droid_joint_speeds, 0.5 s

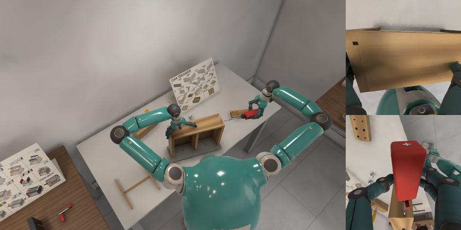R joints 138 93 -117 102 -53 79 16, 443 -324 275, -3 25 -97, -98 -19 -2, 35, tips 0 -22 142, 12 30 148, -12 30 147. L joints 113 77 -74 127 -68 78 -7, 376 140 263, 4 -19 -98, 14 -97 19, 126, tips 0 92 134, 12 -91 135, -12 -91 136. Torso joints 449. Base. Camera -337 269 1403, 60 -7 -80, -13 -99 -2

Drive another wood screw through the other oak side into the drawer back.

[0.00, -0.02, 0.01, 0.00, 0.01, 0.00, 0.02, 0.84, 0.000, 0.000, 0.000, 0.000, 0.000, 0.000, 0.000, 0.000, 0.000, 0.00, 0.00, 0.00, 0.00, 0.00, 0.00, 0.00, 0.00, 0.000, 0.000, 0.000, 0.000, 0.000, 0.000, 0.000, 0.000, 0.000, 0.000, 0.000, 0.000, 0.000]
